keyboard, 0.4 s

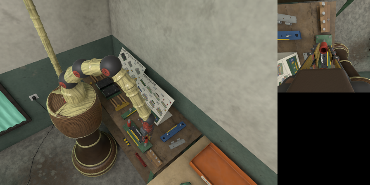R 87 1191 568, 1 100 1, -80 1 -60, 30. Base. Camera 2173, 2 76 65, 100 -3 0

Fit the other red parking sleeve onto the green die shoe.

> f15 x29
